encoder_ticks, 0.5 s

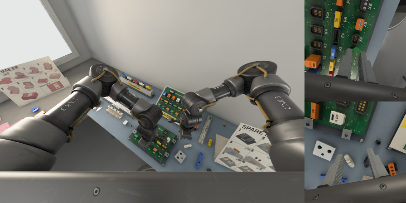R joints 86 23 -119 127 -67 -21 106, 355 -179 117, 0 1 -100, 100 -9 0, 45. L joints 83 -6 -118 117 -69 -18 87, 307 20 101, 0 1 -100, -83 56 1, 14. Torso joints 900. Base. Head 0 52. Camera 125 -4 739, 62 0 -79, 0 -100 0
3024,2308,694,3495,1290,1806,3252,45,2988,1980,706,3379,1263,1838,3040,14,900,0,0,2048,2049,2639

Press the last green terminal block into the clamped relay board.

3047,2554,706,3339,1334,1901,3524,45,2952,1967,690,3335,1276,1817,3012,0,900,0,0,2048,2049,2639
